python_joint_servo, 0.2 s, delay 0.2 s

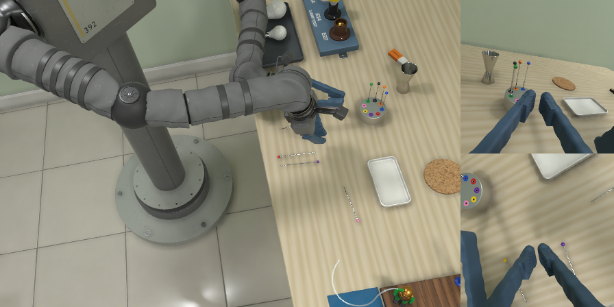R joints 79 -9 -90 46 -119 78 2, 641 168 71, 15 27 -95, 52 -84 -15, 4. L joints 25 34 -55 107 -11 -98 -58, 621 280 92, 88 45 -15, 47 -88 10, 7. Camera 1006 -392 1129, -41 31 -86, 74 66 -12
right.servo_j([1.382, -0.159, -1.571, 0.797, -2.079, 1.362, 0.035])
right.gripper.move(0.004)
left.servo_j([0.435, 0.599, -0.956, 1.867, -0.191, -1.715, -1.018])
left.gripper.move(0.007)

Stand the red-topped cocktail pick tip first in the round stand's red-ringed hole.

right.servo_j([1.419, -0.252, -1.698, 0.643, -2.037, 1.564, -0.292])
right.gripper.move(0.007)
left.servo_j([0.310, 0.820, -1.079, 2.200, -0.458, -1.348, -0.721])
left.gripper.move(0.009)
